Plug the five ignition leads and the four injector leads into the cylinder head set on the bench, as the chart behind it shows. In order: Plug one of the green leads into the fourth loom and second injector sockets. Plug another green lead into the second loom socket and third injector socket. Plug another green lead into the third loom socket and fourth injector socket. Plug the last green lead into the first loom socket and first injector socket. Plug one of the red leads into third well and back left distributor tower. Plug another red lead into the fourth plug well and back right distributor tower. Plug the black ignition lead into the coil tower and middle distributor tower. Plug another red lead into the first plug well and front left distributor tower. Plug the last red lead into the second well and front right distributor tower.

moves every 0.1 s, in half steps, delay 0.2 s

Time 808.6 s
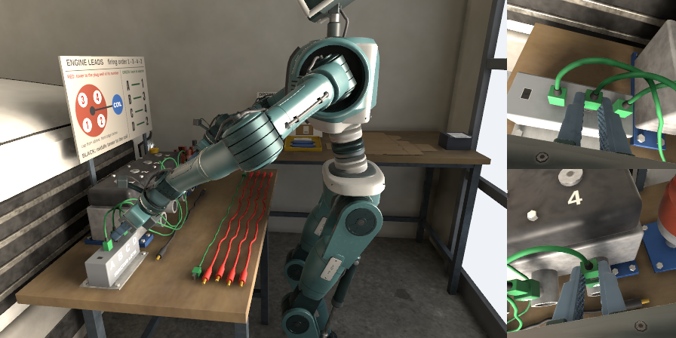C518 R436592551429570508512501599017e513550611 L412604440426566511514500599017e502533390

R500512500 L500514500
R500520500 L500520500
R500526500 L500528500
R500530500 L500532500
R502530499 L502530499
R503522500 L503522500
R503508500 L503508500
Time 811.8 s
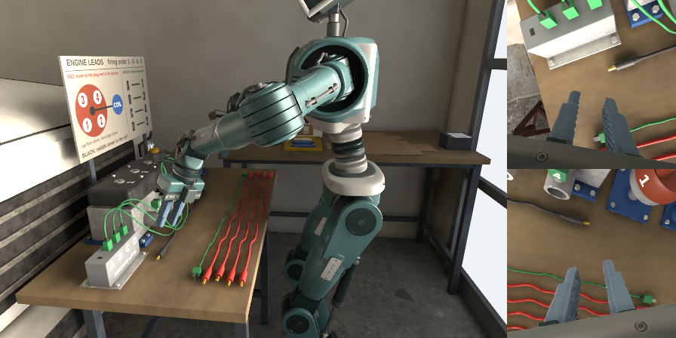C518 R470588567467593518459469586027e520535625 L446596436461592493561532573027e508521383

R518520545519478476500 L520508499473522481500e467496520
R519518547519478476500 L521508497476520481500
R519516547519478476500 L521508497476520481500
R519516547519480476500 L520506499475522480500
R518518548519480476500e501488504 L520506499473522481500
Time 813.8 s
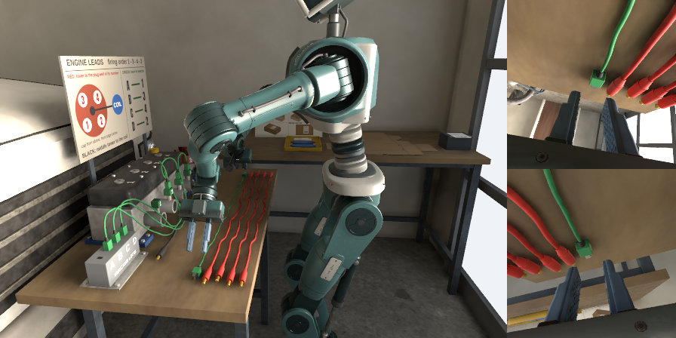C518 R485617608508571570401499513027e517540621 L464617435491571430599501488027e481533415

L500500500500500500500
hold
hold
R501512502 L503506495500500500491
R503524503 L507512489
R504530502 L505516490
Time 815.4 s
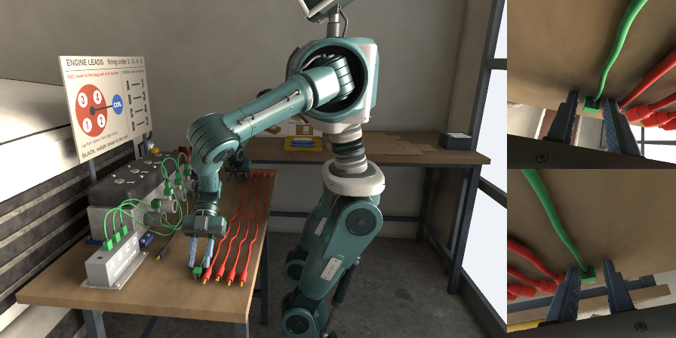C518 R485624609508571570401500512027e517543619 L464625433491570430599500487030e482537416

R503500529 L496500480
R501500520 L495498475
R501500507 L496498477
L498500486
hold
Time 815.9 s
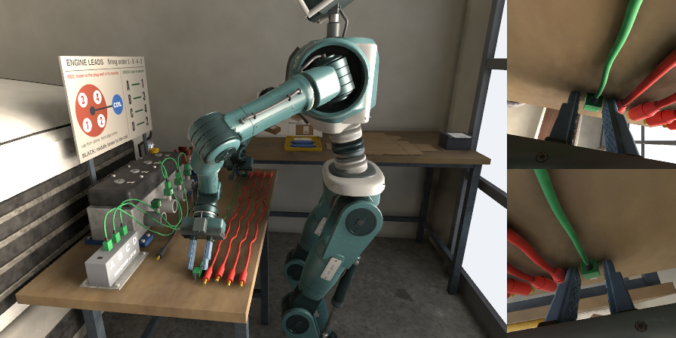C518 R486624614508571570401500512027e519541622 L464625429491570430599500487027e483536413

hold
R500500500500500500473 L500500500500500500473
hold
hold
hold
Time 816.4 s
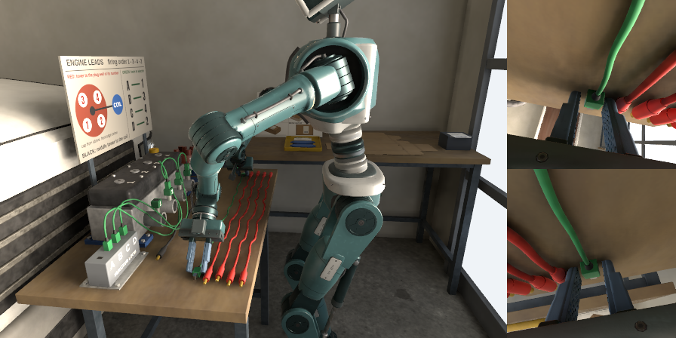C518 R486624614508571570401500512018e519541622 L464625428491570430599500487018e483536412

hold
hold
R500474500497504505500 L500474500505496503500
R499444498492510509500 L498446501511490507500
R498420491487514516500 L498422501516486513500e515446453
R494412481484518519500 L497412500517482514500
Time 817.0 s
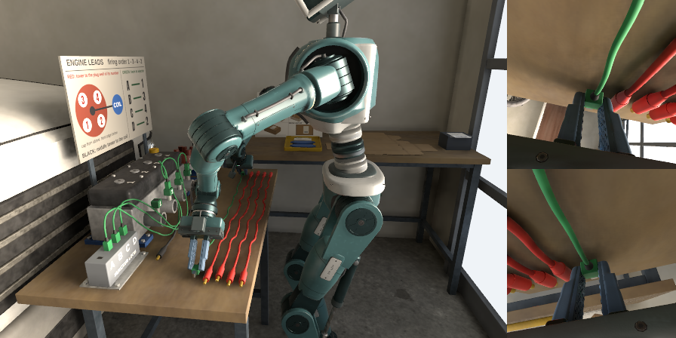C518 R486619614508573568401497515017e521538625 L464619428492573432600503491017e485532408

R488420458484520521500 L490424501521480516500
R480440433483522523500e489484499 L485446497523480517500
R474462411483522523500e469498482 L479470494523478517500
R472476400483522523500e460510471 L474486494523478517500
R470484394483520523500e456518464 L471494493523478517500
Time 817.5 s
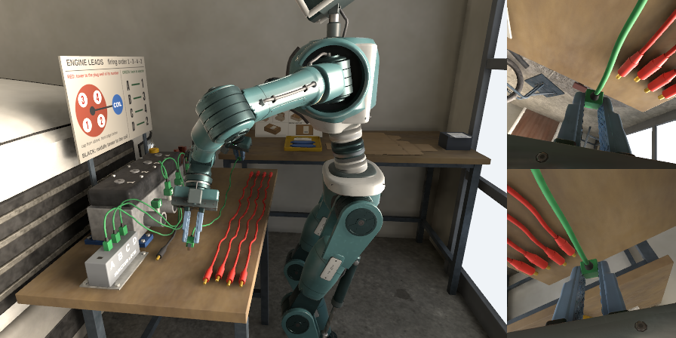C518 R482601600503584555408481534017e521532628 L461602427490584446598518510017e492521396

R470486394480520523500e456518461 L474494494524480519500
R470486394481520524500 L474494494524480519500
R470484394481520524500 L474494494524478519500
R470484394481520524500 L471494493524478519500
R470484394481522524500 L471494493524480519500
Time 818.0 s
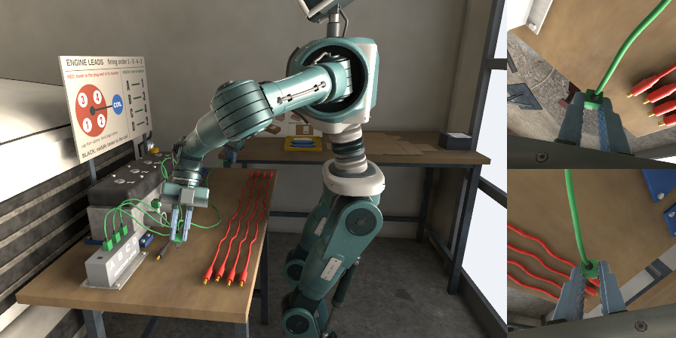C518 R474596572493591540422470555017e510537616 L453600426484592463589529534017e500519389

R470484394481522524500e453504442 L471494493523480517500
R468482395483520523500e451492439 L472492495523478517500
R467482397483520523500e458500436 L472492492524478519500
R468482395481520524500e466510432 L472492492524480519500
R470482394481520524500e470512428 L471492493524480519500
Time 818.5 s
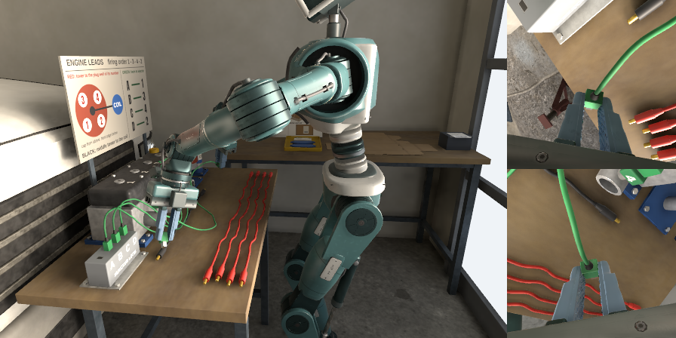C518 R466592543480594527442466574017e498539600 L446599424474594479575533558017e507518384

R468480395481520524500 L471492493524478519500
R468480395481520524500 L471490493524478519500
R468480395481520524500 L471490493524480519500
R470480397481520524500 L471490491523480517500
R470480397481520524500 L471490491523480517500
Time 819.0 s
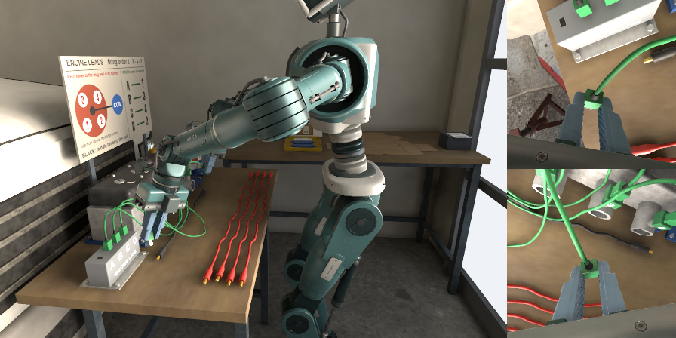C518 R457586515464592517464470588017e491542579 L438596422460592494556529578017e513518380

R470480397481520524500e491496416 L471490493524478519500
R468480398481520524500 L471492493524478519500
R463484408481520524500 L467494492523480517500
R459490419481520524500 L461500494523482517500
R454500440483518523500 L455508499521482516500
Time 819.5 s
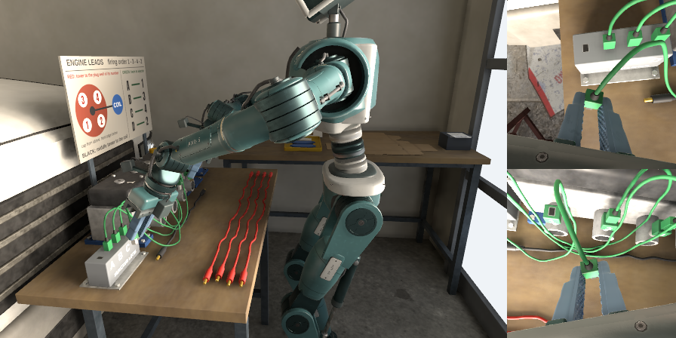C518 R449582488447584510488481597017e490542556 L430594420446584504535519592017e517518379

R448512460484516521500 L450516503520482514500
R442522484486516520500 L446522507517484514500
R441528498487516519500 L443526507516486513500
R441530505487514516500e503506492 L444526506515486511500e464522526
R448526507490510513500 L450524506512488511500
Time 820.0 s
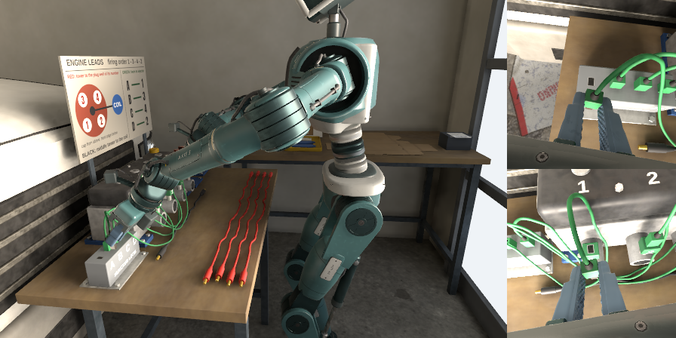C518 R435585479434574509507494600017e492544546 L416599420435575509519505598017e510523382

R468516506495506510500 L470514505507492508500
R490506503 L491506502503498503500
R500500503500500500500
hold
hold
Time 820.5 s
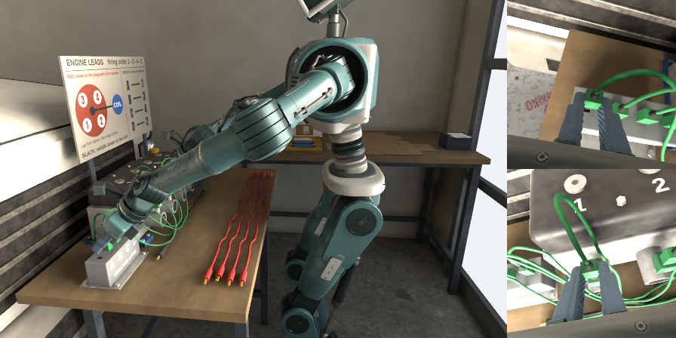C518 R428588480429570509512500599017e493544544 L409602421430571510513500599017e506527386

R497508500 L502506499
R496514501498500501500 L502512499501500502500
R496516501 L503514500
R497514503 L502512499
R500512500 L500510500
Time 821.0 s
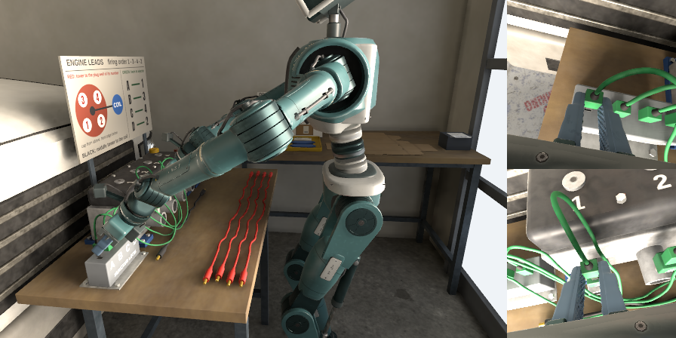C518 R427591480429570508512500599017e493545544 L410604421430570510514499599017e506528386

R502510499 L500510500
R500508500 L500510500
hold
R500506500
hold
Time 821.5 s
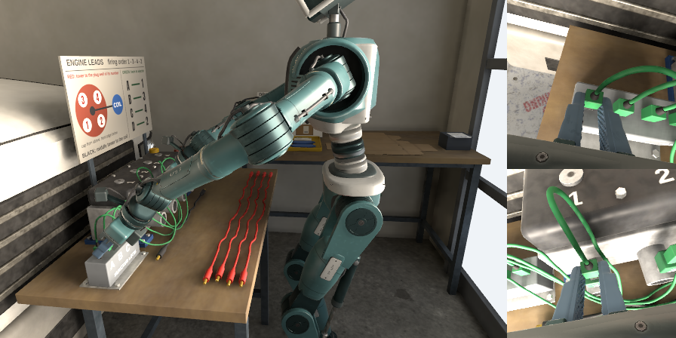C518 R427592480429570508512501599017e494546544 L409605421429570510514500599017e506529386

hold
L502510499
L502514499
L500512500
L500504500500500497510
L502504499500500497507
L500502500
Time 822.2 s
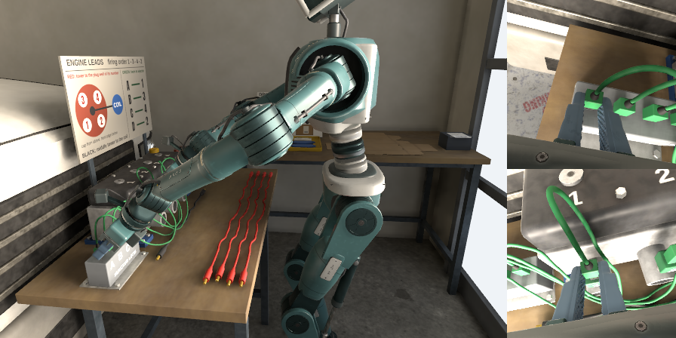C518 R427592480429570508512501599017e494546544 L410606421429570510514499599019e506529386

hold
hold
L500496500
L500494500497498500500
hold
hold
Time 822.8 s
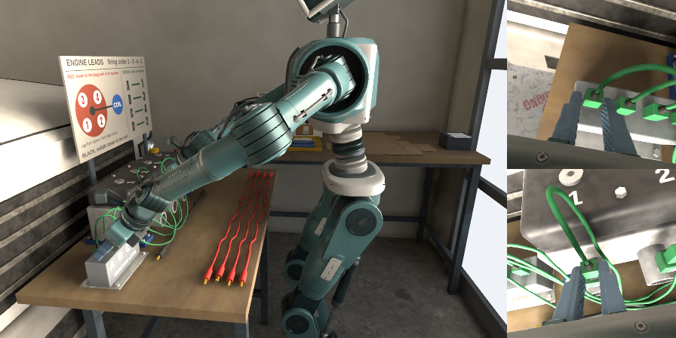C518 R427592480429570508512500599017e494546544 L410606421430571510513499599024e506529386

hold
L500500500500500500476
hold
hold
hold
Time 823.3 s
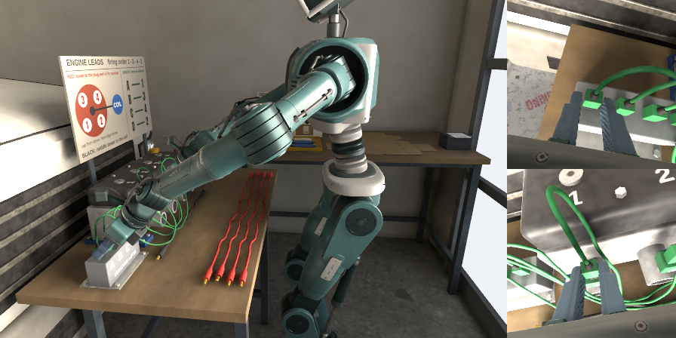C518 R427592480429570508512500599017e494546544 L410605421430571509513500599018e506529386

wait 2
R500512500 L500508500502498499500
R500520500 L500514500500496497500
R500526500 L498524501
R500528500 L500532500
R502528499 L502530499
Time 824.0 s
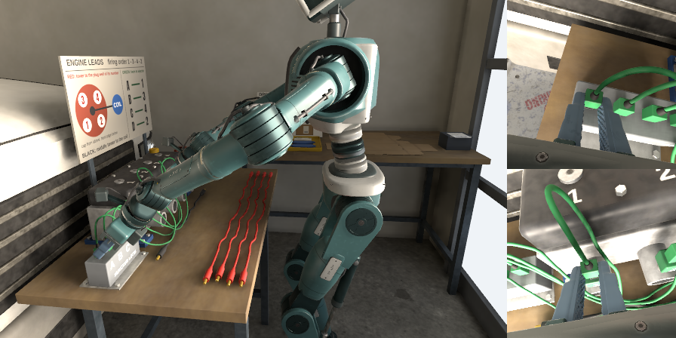C518 R427593480428569508512501599017e494547544 L410606421430571507511500599017e505530387

R504522499 L504526499
R503508500 L502508499
R500496500 L500498500
R500494500 L500496500
hold
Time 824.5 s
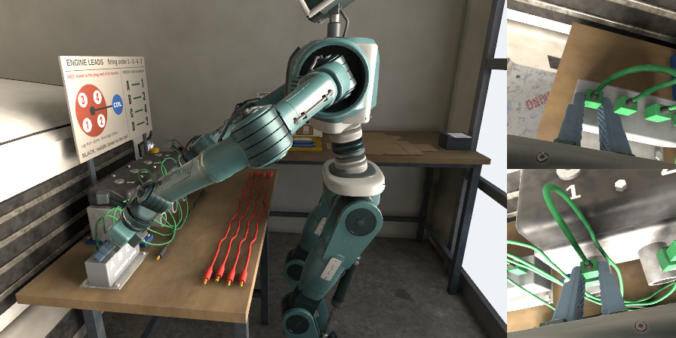C518 R427594480428569508512501599017e495547544 L410607421430571508511500599017e506530387

L500496500
hold
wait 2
L500494500
L500492500
hold
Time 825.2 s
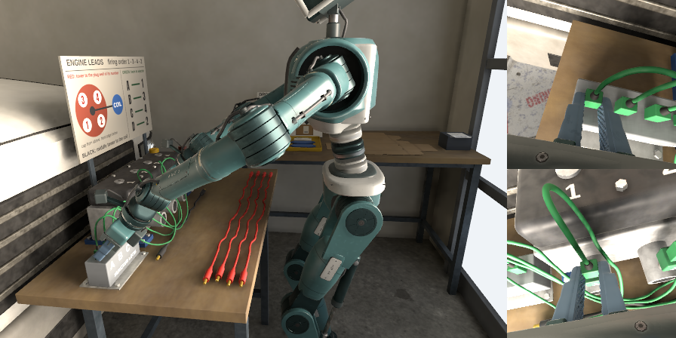C518 R427594480430571508512500599017e495547544 L410607421431572508511500599017e505530387

hold
R500494500501500502510 L500492500501500502510
R500494500501500502507 L500492500500500503507
hold
hold
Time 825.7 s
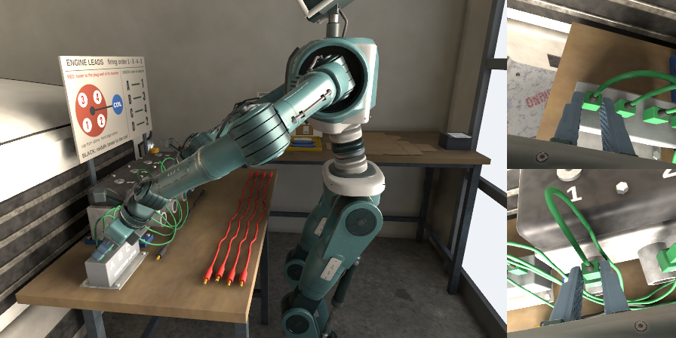C518 R427593480429570509512500599024e494546543 L409605421430571508511500599026e505529387

R511494501 L511494498
R531476497499498498500 L531474497
R554460493503494495500e490490519 L556460494496504495500
R576454493510490487500e489484515 L574456492488512489500
R585458498516484481500e490486513 L586458490481518484500
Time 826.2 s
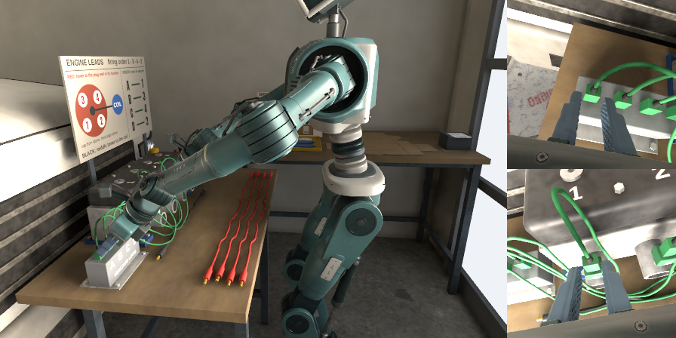C518 R433589479430571507510499600024e493546546 L416601420431572507512501599024e511526383

R589464508517480477500e490488516 L589464493477520483500
R579478530520478475500 L580476498476522481500
R562494557520478475500 L564490504477524480500
R547510583520478475500 L548500509476524478500
R539518598520478475500 L536508514475522480500
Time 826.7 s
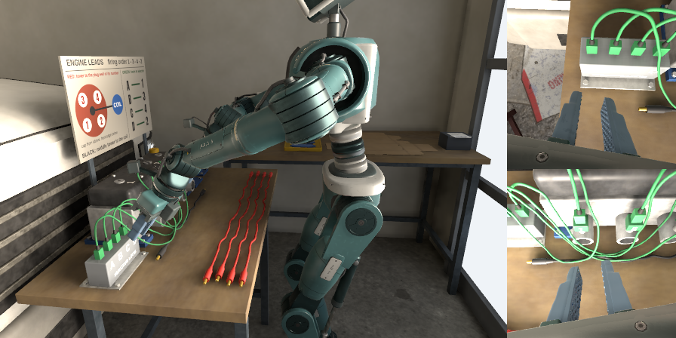C518 R454581485444582508490483598024e491544554 L437593419444583504531517594024e523517376

R534520605520480475500e500500589 L531510515476522481500
R533522606520480475500e505494588 L530510514476522481500
R533522606520478475500e504480591 L530510514476522481500
R533522606519478473500e505468588 L530510514476522481500
R531520607519478473500e512472585 L530510514475522480500
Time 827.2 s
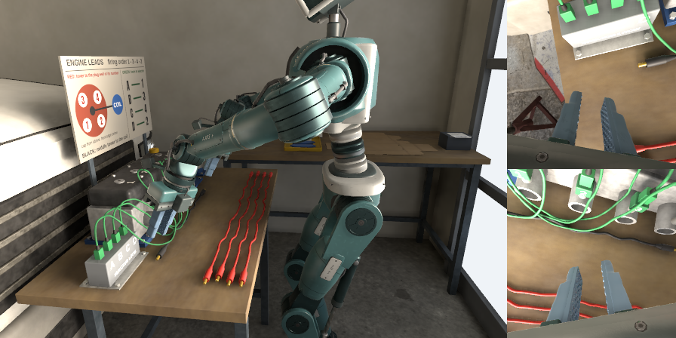C518 R464586512461591515466471590024e491543578 L445595423459591494553529579024e519518378

R533520606520478475500e522482581 L529510512476522481500
R534520608520478475500e528486579 L529510512476522481500
R534520608520480475500e530484575 L529508512476522481500e466502519
R534518608520480475500 L530508514476522481500
R533516606520480475500 L529506512476520481500
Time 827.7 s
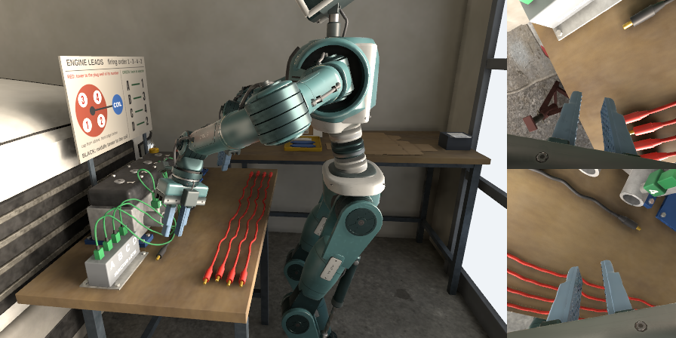C518 R473591540478594525443467575024e497537600 L453598426473594479573534559024e511520382

R533518606520478475500 L530508511476520481500
R531518607519478476500 L529506512476522481500
R533516606519480476500 L527506513476522481500
R533516606520480475500 L529506512476522481500
R530516606520478475500e543476547 L528506511476522481500
